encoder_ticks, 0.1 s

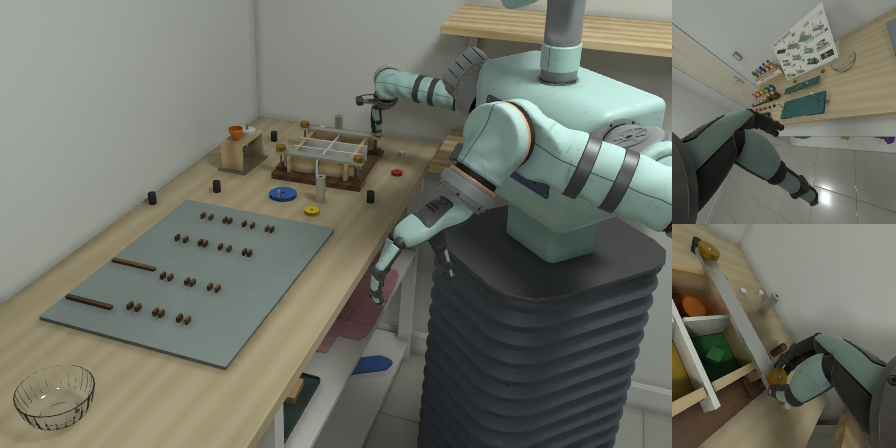R joints -46 38 59 91 56 -88 87, -55 -762 86, 0 0 -100, -36 -93 0, 19, tips 10 23 104, 20 54 105, 5 54 105. L joints 72 88 -44 113 108 -93 73, 483 315 361, 0 0 -100, -100 0 0, 81, tips 13 10 103, 18 -89 104, 3 -90 105. Torso joints 294. Base. Camera 876 921 828, -38 -79 -48, -91 42 2
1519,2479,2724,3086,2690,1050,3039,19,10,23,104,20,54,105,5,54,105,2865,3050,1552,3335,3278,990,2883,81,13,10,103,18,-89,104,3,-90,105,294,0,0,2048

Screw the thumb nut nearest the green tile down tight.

1541,2497,2719,3077,2692,957,3170,4,16,49,94,18,43,101,5,44,100,2867,3050,1553,3335,3280,988,2883,81,13,10,103,18,-89,104,3,-90,105,293,0,0,2048
